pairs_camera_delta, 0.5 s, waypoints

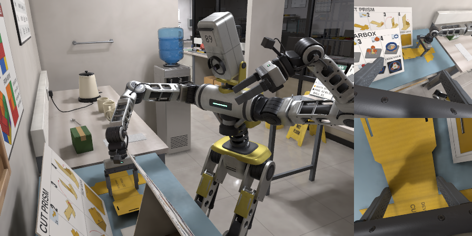R -200 267 1053, 13 99 8, -92 15 -36, 89. L 174 -68 791, -82 50 29, 13 -33 93, 110. Base. Camera 615, -2 -94 -33

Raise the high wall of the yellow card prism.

R: position x=+28 y=-69 z=-26 rotation rx=-13.3 ry=-4.5 rz=-9.4 grip=-9 | L: position x=-62 y=+91 z=+55 rotation rx=+3.8 ry=+7.7 rz=+17.2 | base forward=+0 left=+0 turn_left=+0.0
